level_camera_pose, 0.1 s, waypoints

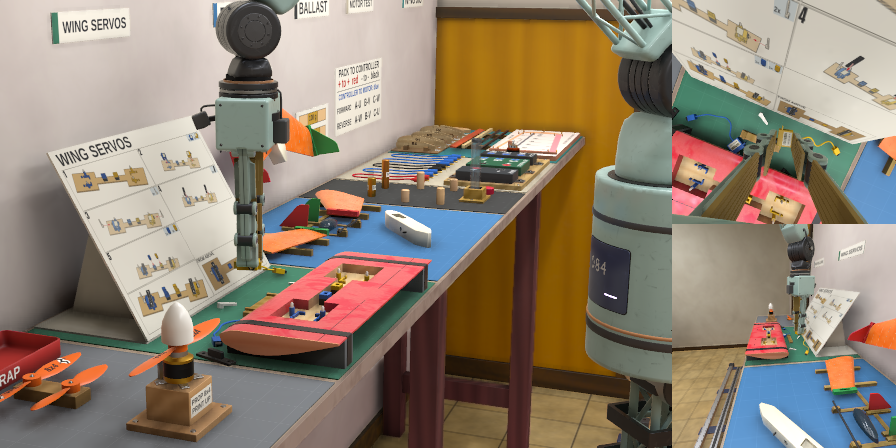R -134 423 1602, -1 100 0, 10 0 99, 30. Base. Camera 504, 0 23 97, 100 0 0
R466606651499600500510500599030 B500500500

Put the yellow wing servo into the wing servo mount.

R467597650500600500476500597027
